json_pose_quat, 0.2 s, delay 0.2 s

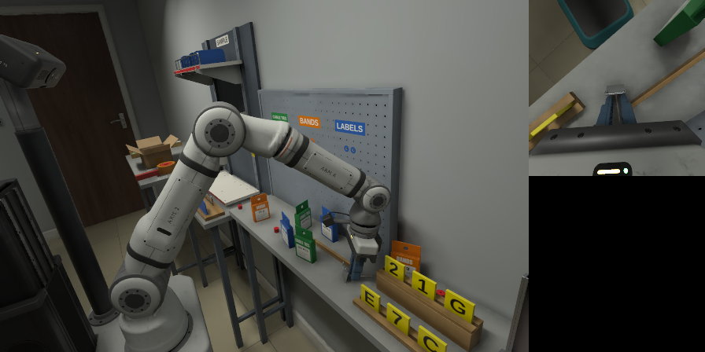R 557 -125 19, -17 7 -98, 43 90 -1, 14. Base. Camera 170 -624 543, 32 88 -35, 92 -38 -13
{"arm": {"position": [0.557, -0.125, 0.019], "rotation": [0.089, -0.219, -0.971, -0.018], "gripper": 0.014}, "base": [0.000, 0.000, 0.000]}

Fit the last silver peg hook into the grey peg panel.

{"arm": {"position": [0.557, -0.125, 0.016], "gripper": 0.000}}
